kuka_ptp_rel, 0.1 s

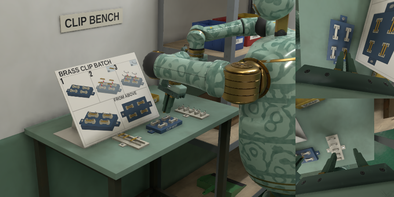R joints 114 35 -109 86 -108 97 -162, 561 -208 131, 0 -1 -100, 1 -100 1, 52. L joints 101 5 -102 78 111 -100 15, 546 8 64, 18 14 -97, 98 -3 17, 9. Torso joints 271. Base. Camera -453 1203 661, 64 -69 -33, -73 -68 0

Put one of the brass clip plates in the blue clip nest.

R: PTP_REL {A1 0.02, A2 0.07, A3 0.01, A4 0.04, A5 0.01, A6 0.00, A7 -0.02}
L: PTP_REL {A1 -0.22, A2 -0.55, A3 -0.20, A4 -0.53, A5 -0.38, A6 0.03, A7 0.12}
L: GRIP(8.3)
